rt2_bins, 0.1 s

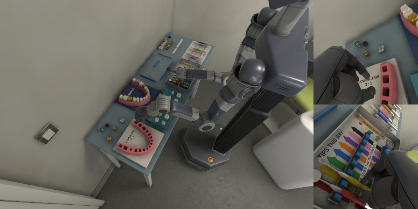R 419 -68 29, 2 -1 -100, -1 -100 1, 1, tips 15 35 124, 16 58 126, 6 44 71, -10 41 63, -21 40 57. L 475 416 174, 0 0 -100, -97 -26 0, 8, tips 15 -31 124, 15 -63 125, 6 -44 75, -10 -40 66, -21 -39 60. Base. Camera 201 781 1025, 25 -48 -84, -89 -46 0

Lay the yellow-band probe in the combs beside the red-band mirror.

0 128 128 128 128 128 128 244 128 126 128 128 129 128 128 128 128 128 128 128 128 128 128 128 128 128 128 128 128 233 128 128 128 128 128 128 128 128 128 128 128 128 128 128 128 128 128 128
